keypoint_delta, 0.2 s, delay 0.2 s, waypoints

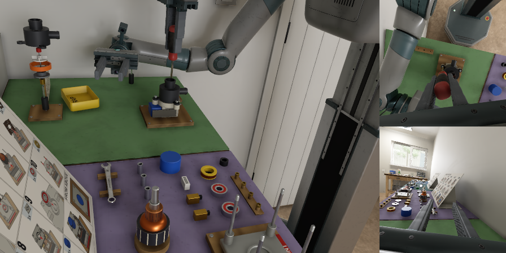R -185 332 852, 5 0 -100, -100 0 -5, 50. L -22 272 973, 0 100 0, 62 0 -78, 29. Base. Camera 484, 5 48 88, 100 -10 0

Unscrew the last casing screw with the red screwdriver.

R500499500500503500500503500 L501506498493500544512500458 B501500500
